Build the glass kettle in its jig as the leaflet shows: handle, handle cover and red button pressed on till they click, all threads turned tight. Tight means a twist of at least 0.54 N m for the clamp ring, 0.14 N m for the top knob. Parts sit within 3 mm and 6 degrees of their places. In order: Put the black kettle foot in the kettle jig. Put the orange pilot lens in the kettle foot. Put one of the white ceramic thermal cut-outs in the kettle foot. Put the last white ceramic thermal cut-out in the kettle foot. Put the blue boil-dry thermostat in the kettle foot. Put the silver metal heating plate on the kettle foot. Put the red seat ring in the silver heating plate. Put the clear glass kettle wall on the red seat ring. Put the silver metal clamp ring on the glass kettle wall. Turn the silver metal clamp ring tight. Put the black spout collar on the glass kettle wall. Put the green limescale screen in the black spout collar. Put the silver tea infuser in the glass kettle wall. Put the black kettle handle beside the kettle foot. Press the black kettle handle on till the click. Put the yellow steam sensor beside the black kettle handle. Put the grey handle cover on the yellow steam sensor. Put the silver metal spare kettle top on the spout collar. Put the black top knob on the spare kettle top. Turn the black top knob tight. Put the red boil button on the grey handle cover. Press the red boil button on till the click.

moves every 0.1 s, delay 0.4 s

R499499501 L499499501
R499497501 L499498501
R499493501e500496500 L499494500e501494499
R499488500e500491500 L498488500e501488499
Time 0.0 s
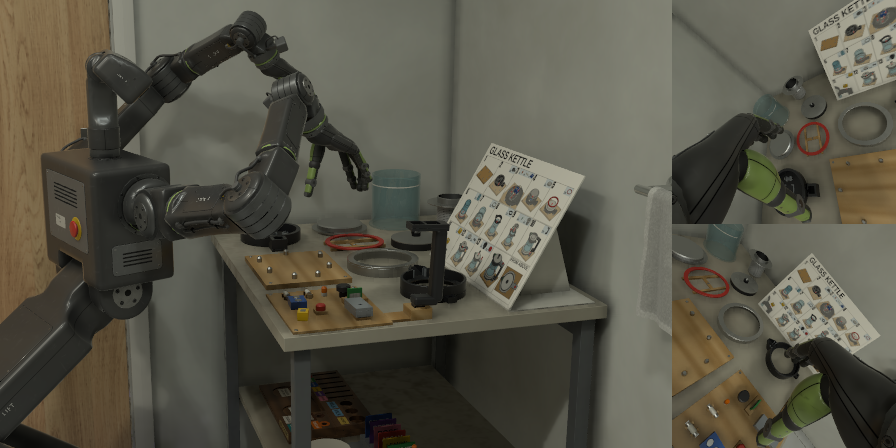C514 R498598721501600500580500560096t515488623i521606624m504606625r487607622l472604602e466590642 L474575795499600500421500439096t515512623i521394624m504394625r487393622l472396602e399556826

R499483500e500486499 L498483500e500483500
R499479501e500481500 L499479501e501480499
R499474501e500477500 L499474501e501477497
R499472501e499475500 L499472501e500476496
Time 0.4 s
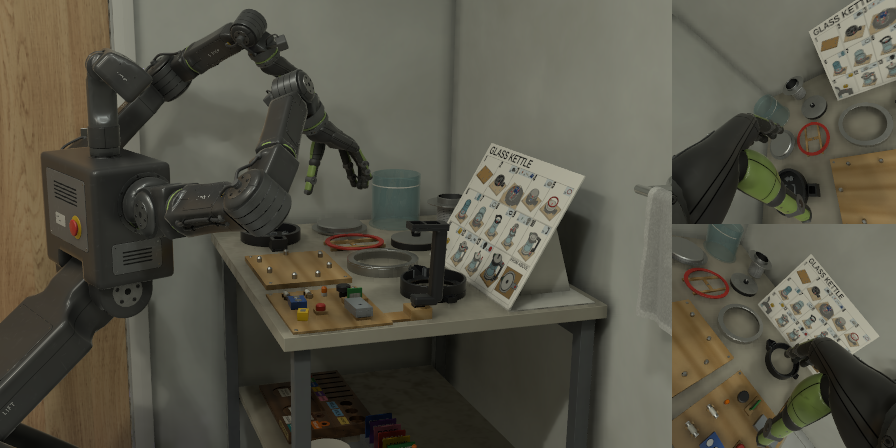C514 R498596721501600500580500560096t515488623i521606624m504606625r487607622l472604602e466589642 L474573795499600500421500439096t515512623i521394624m504394625r487393622l472396602e399555825

R499475500e499478500 L499475500e500478497
R499478500e500481500 L499479500e501480499
R499479500e501481500 L499479501e501480500
R499478501e500480500 L499478501e500478500
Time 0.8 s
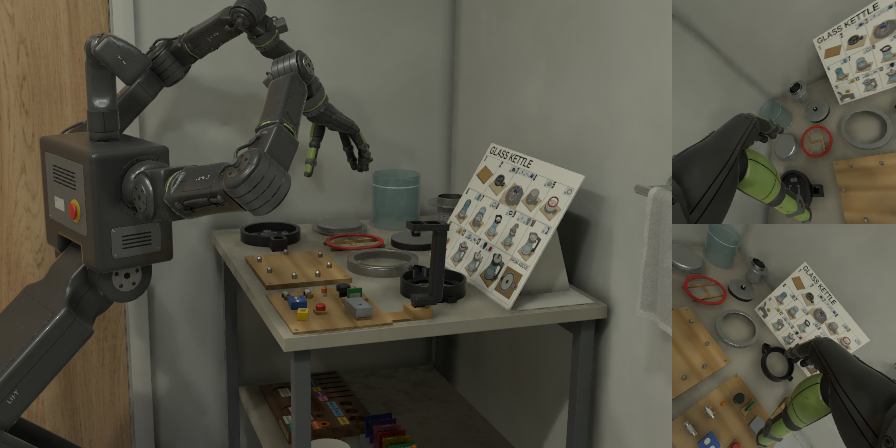C514 R498587721501600500580500560096t515488623i521606624m504606625r487607622l472604602e466580642 L474563795499600500421500439096t515512623i521394624m504394625r487393622l472396602e399547825

R498477501e500479500 L498478501e500478499
R498478501e500481500 L498479501e500479499
R499479500e501483500 L498480500e501481500
R499479500e501482500 L498479500e501480499
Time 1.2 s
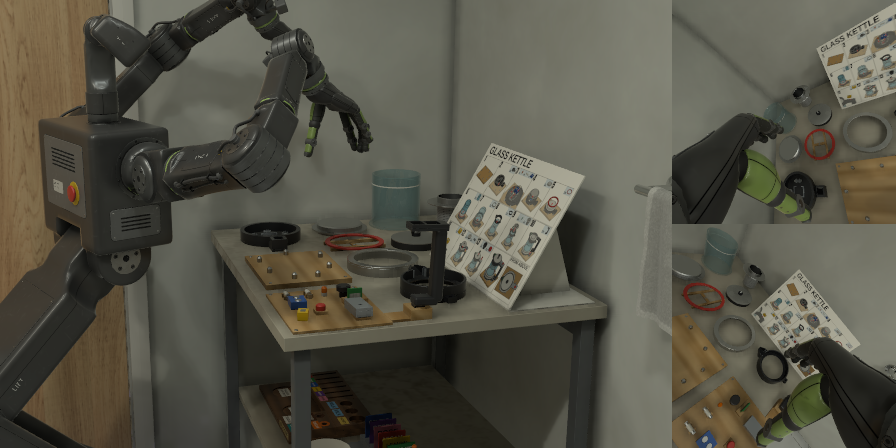C514 R498578721500600500580500560096t515488623i521606624m504606625r487607622l472604602e466570642 L474554795499600500421500439096t515512623i521394624m504394625r487393622l472396602e399537825

R499478500e500480500 L499478500e501479499
R498478501e500479499 L499478501e501478499
R498476501e500479500 L498477500e501478499
R498478500e500481500 L498478501e500479499
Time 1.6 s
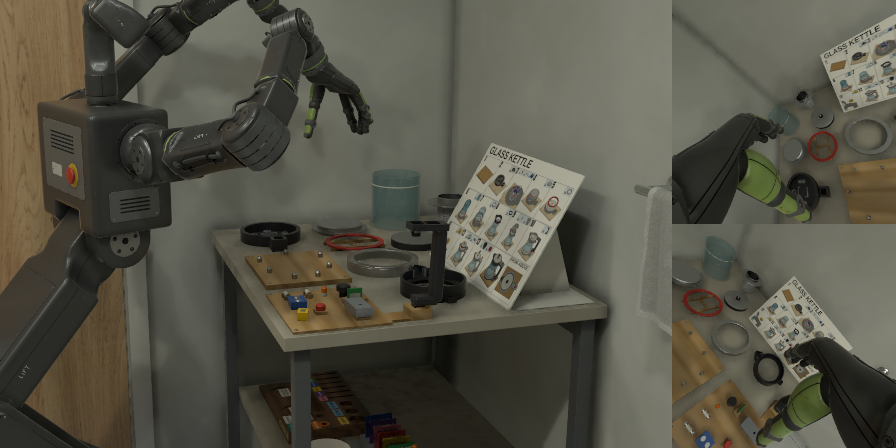C514 R498568721501600500580500560096t515488623i521606624m504606625r487607622l472604602e466561642 L474545795499600500421500439096t515512623i521394624m504394625r487393622l472396602e399528825

R498479500e500481500 L498478500e500479499
R498478500e500481500 L498478500e501479499
R499478500e500480500 L498478500e501479499
R499479500e500481500 L498480500e501480500
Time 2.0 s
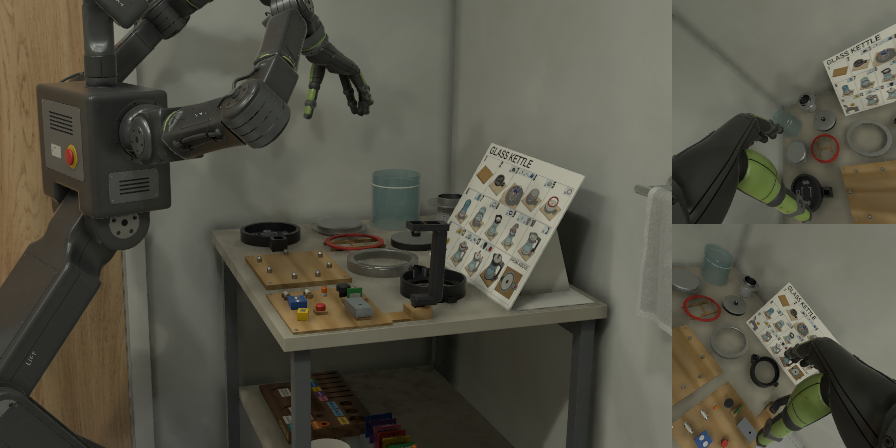C514 R498559721501600500580500560096t515488623i521606624m504606625r487607622l472604602e466552642 L474535795499600500421499439096t515512623i521394624m504394625r487393622l472396602e399519825

R498482501e501484499 L498483500e501481501
R498487501e502490499 L498488501e501485502
R498493500e501495499 L498493501e501492501
hold
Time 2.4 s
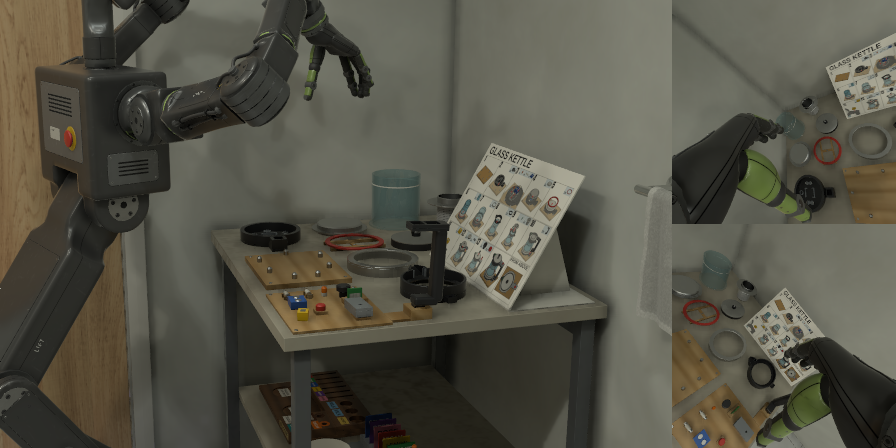C514 R498550721500600500580500560096t515488623i521606624m504606625r487607622l472604602e466543642 L474526795499600500421499439096t515512623i521394624m504394625r487393622l472396602e399510825

hold
hold
hold
hold
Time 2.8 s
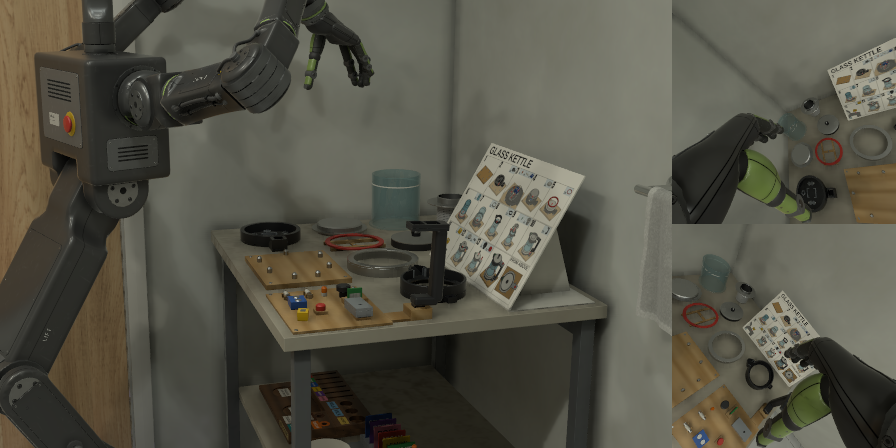C514 R498546721500600500580500560096t515488623i521606624m504606625r487607622l472604602e467538642 L474523795499600500421499439096t515512623i521394624m504394625r487393622l472396602e399504826

B497498502
B488493508
B477486517
B466478525
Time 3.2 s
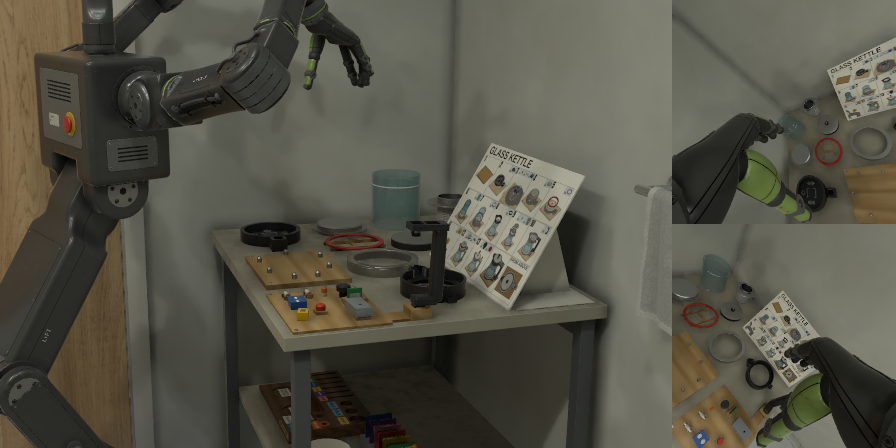C514 R498546721501600500580500560096t515488623i521606624m504606625r487607622l472604602e466538642 L474523795499600500421500439096t515512623i521394624m504394625r487393622l472396602e399504826

B457472531
B450468535
B447466538
B447466538
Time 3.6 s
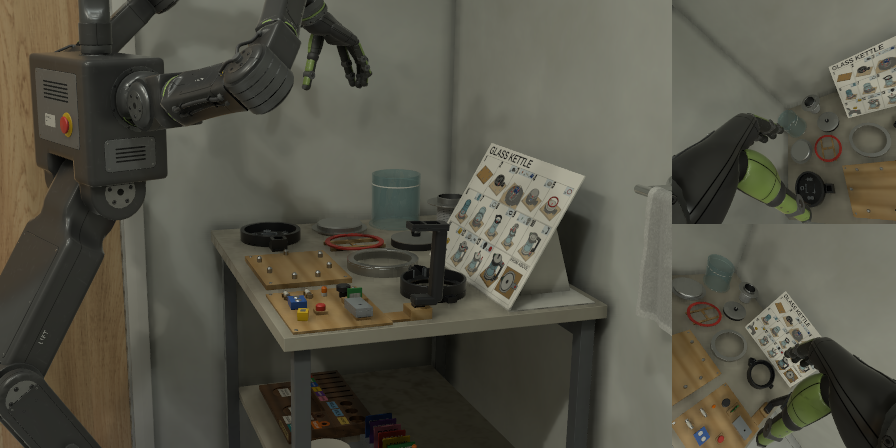C514 R496546719500600499578500563096t515488623i521606624m504606625r487607622l472604602e467538639 L470523793499600499423499436096t515512623i521394624m504394625r487393622l472396602e395504821

B450467537
B455470534
B461475529
B470481521
